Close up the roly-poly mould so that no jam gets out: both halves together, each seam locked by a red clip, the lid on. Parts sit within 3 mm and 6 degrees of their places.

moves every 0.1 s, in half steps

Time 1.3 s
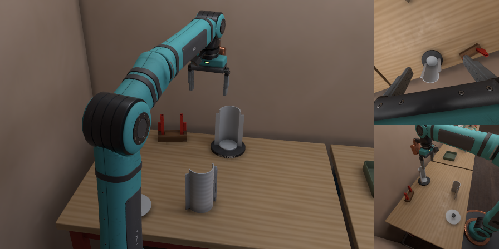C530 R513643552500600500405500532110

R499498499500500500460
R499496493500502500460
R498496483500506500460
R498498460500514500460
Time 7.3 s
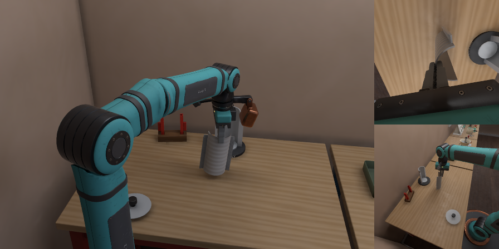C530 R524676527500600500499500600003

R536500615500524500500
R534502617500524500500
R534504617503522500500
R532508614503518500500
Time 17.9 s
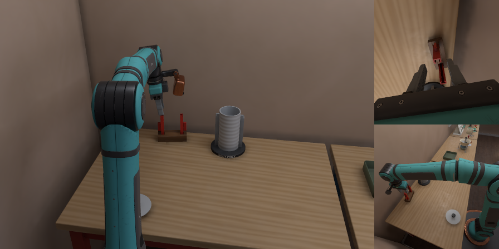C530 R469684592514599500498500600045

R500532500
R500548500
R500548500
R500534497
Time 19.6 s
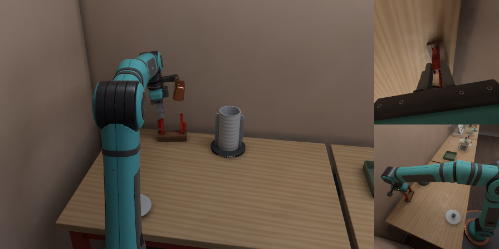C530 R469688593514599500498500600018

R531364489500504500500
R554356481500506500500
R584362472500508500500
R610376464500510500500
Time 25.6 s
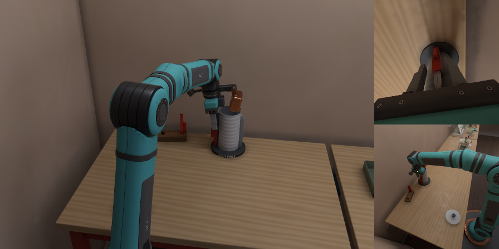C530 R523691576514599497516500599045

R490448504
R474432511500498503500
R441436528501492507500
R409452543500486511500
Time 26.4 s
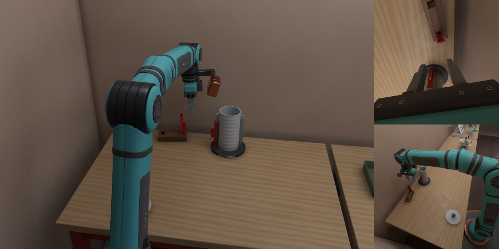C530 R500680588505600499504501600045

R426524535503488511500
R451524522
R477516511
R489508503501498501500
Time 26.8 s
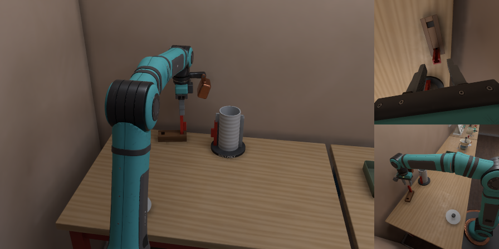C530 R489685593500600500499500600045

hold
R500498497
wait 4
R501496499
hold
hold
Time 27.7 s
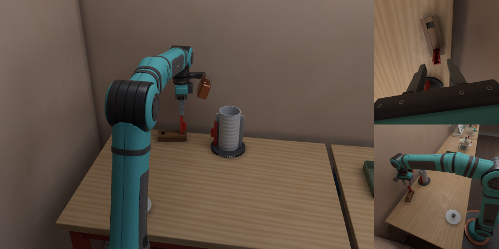C530 R489685593500600500498500600045

hold
R500516497
R500532497
R501546499
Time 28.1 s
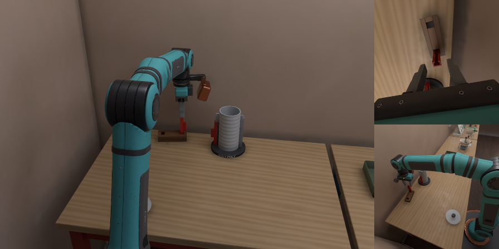C530 R489687593500600500498500600045

R501546499
R500534497
R500516497
hold
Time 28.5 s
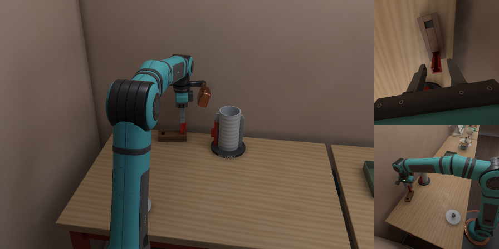C530 R489694593500600500498500600045

R500498497500500500460
R500498497500500500460
R500498497500500500465
hold
hold
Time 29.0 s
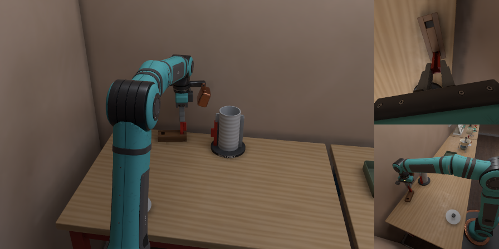C530 R489694593500600500498500600018

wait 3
R500484500
R500466500
R501434499
R504404496
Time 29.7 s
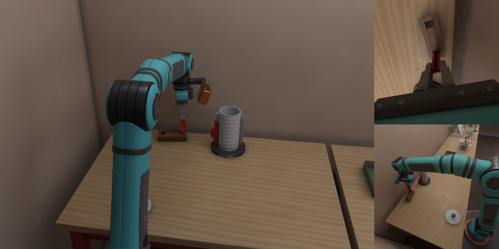C530 R489691593500600500498500600018

R513376493
R526358489500502500500
R543354484500504500500
R560356476500506500500
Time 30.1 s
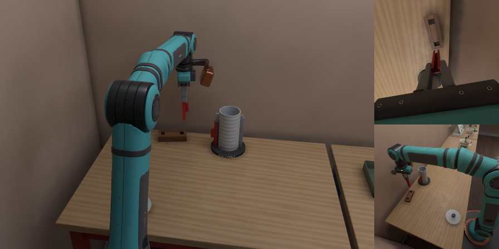C530 R493668592500600500499500600018

R578366469500508500500
R593376464500508500500
R606392460500510500500
R615404456500510500500
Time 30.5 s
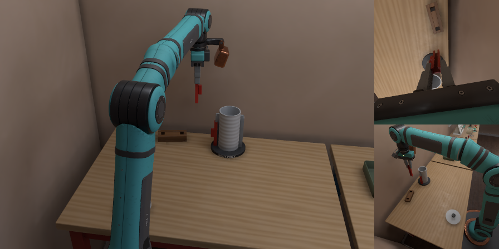C530 R507647587500600500504500600018

R625420452500512500500
R634436449499512499500
R638458448499512499500
R640482449499512499500
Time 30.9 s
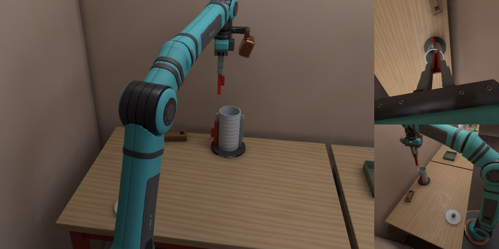C530 R529636579500600500510500599018

R625516452500512500500
R606546460500510500500
R567578472
R536592485
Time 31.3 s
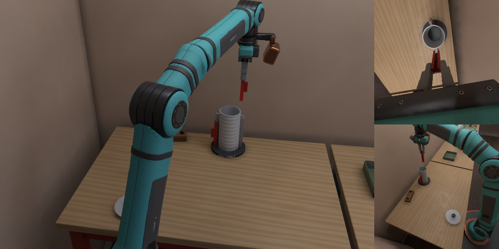C530 R548641572499600500516500599018

R513584493
R503560497
R499532499
hold
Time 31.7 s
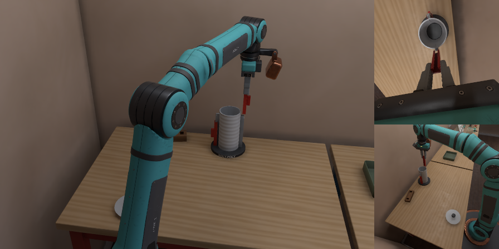C530 R550654572499600500516500599018

hold
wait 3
R496496498
R494496500
hold
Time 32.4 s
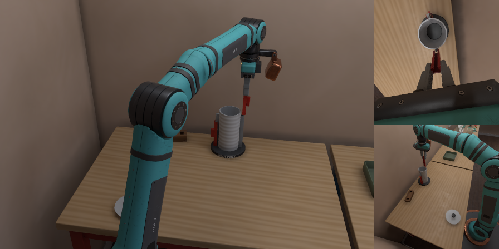C530 R549654572500600500516500599018

hold
hold
R499500499
R500502497
R500504497
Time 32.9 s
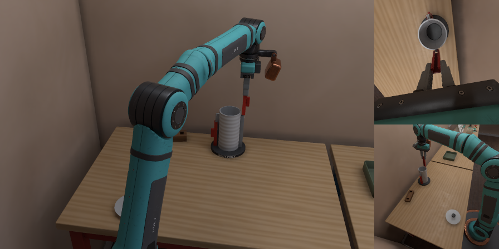C530 R549654572500600500516500599018

R497506497
R497510497
R496512498
R499514499
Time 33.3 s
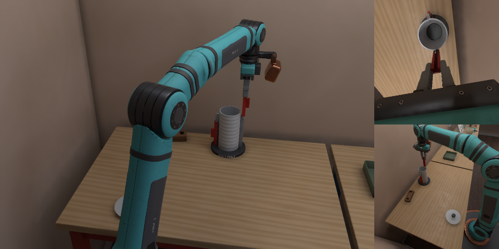C530 R549656572500600500516500599018

R499518499
hold
hold
hold
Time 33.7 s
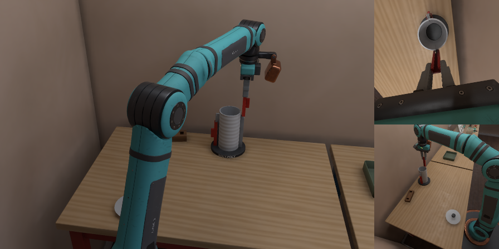C530 R549656571500600501516499599018

R499510501
R499502501
R500496500
R500492500
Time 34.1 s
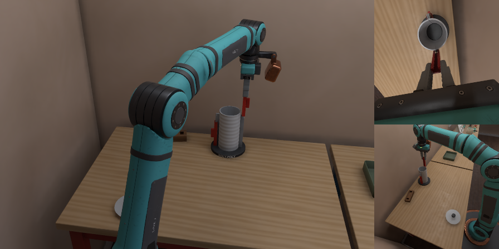C530 R549656572499600500516501599018

R499490499
R497490497
R497496497
R499504499
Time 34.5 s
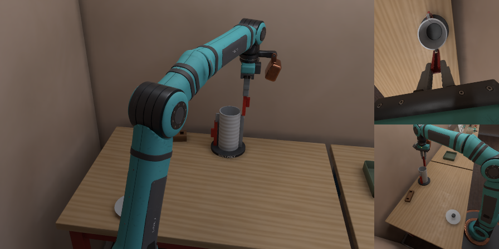C530 R549655572500600500516500599018

R499508499
R499510499
R499512499
R499512499
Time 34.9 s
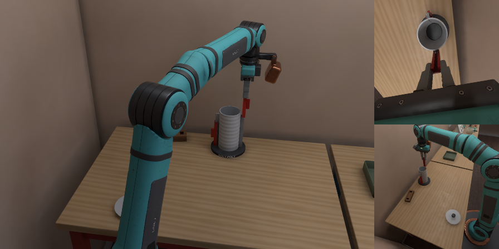C530 R549657572500600500516500599018

R497508500
hold
hold
R499512499
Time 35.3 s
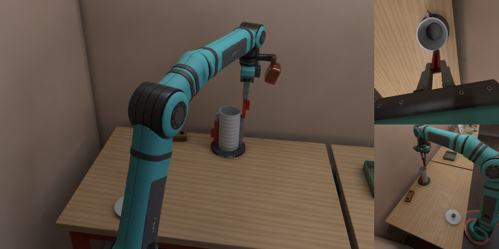C530 R549658572500600500516500599018

R497528497
R497556497
R497582500
R497598500
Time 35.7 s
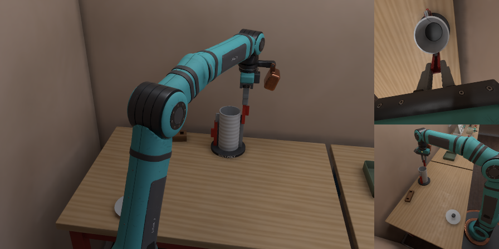C530 R549666572500600500516500599018

R497606500497500500500
R497608497
R497606497
R497598497
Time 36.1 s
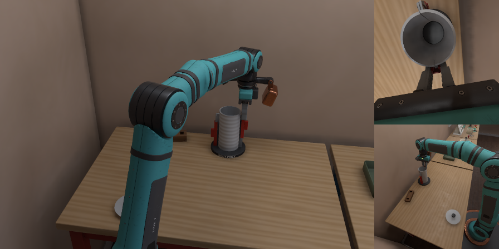C530 R549682572500600500516500599018

R497586497
R497570497
R497554497
R497534497
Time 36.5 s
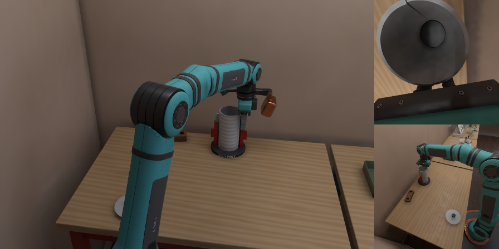C530 R549692572500600500516500599018

hold
R499512499
R499508499
R499506499
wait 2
R496506498500500500516
hold
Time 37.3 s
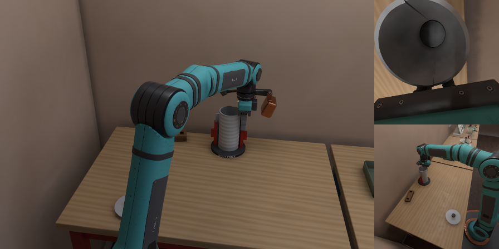C530 R549692572500600500516500599018

hold
hold
R500494497500500500526
R499484499
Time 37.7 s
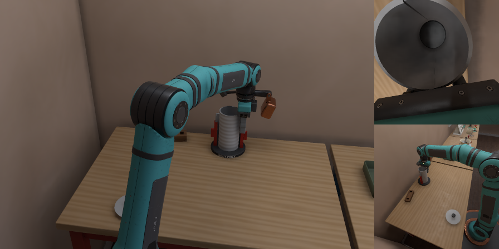C530 R549693572500600500516500599055

R499466499
R499434499
R499402499
R499378499
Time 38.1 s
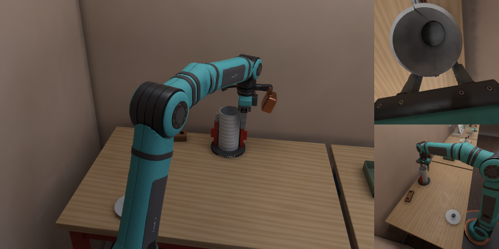C530 R549685572500600500516500599060

R496370496
R486388488
R471416475
R442454451
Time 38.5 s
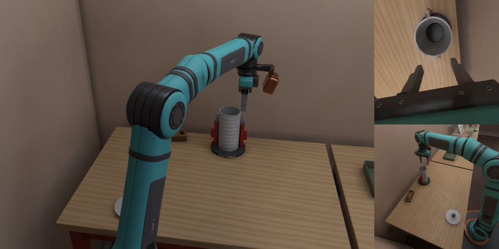C530 R548666570500600500516500599060

R414484427
R392506410
R383522401
R379534400
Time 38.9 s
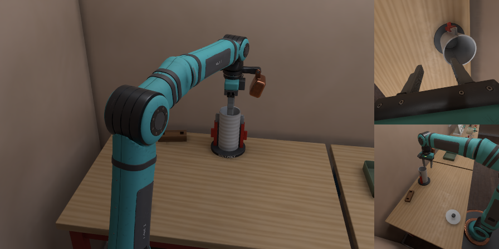C530 R535665559500600500516500599060

R380540399
R382542400
R382544400
R383546401
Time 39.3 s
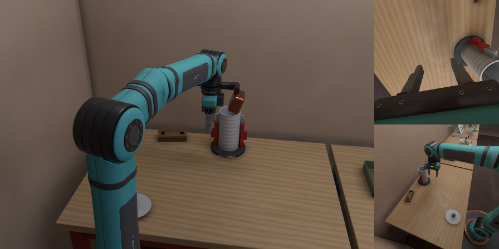C530 R512672541500600500517500599060

R382550400
R385550400
R385552400
R386552401
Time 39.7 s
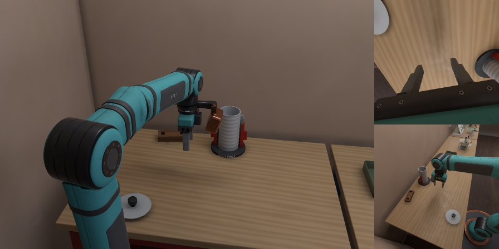C530 R493681524501600500517500599060

R385552403
R385554403
R385554403
R386556401
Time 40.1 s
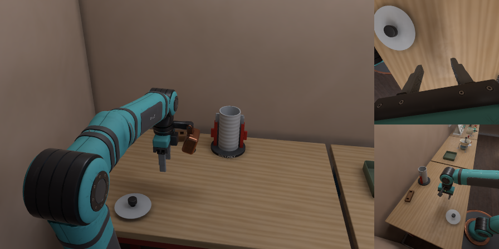C530 R476689510501600500516500599060

R387554403
R396552409501498501500
R407546420
R429536438
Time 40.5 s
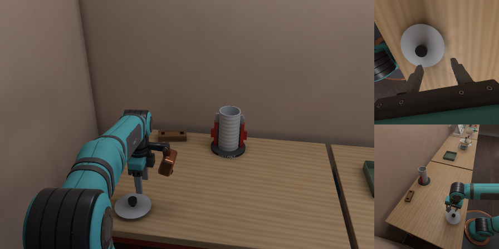C530 R456700493501600500516499599060

R451524458
R474512478499500501500
hold
hold
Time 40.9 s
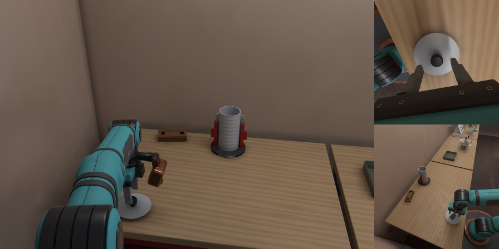C530 R450703488501600500516500599060

hold
R499498499
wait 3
R500500500
hold
hold
R500516500
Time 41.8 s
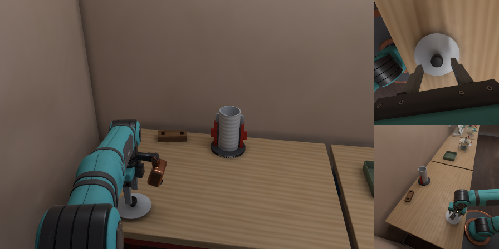C530 R450703488500600500516500599060

R500534500
R499550499
R499550499
R499534499
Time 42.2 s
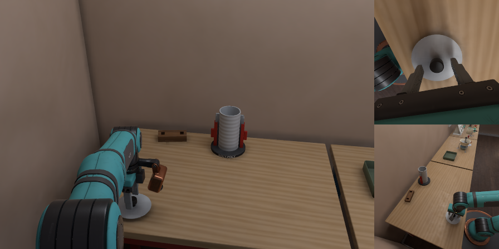C530 R450709488500600500516500599060

hold
R500504500
R500500500500500500460
R500498500500500500460
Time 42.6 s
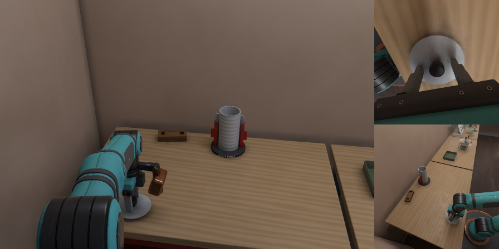C530 R450712488500600500516500599056

R499498499500500500460
R499498499500500500466
hold
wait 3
R501484501
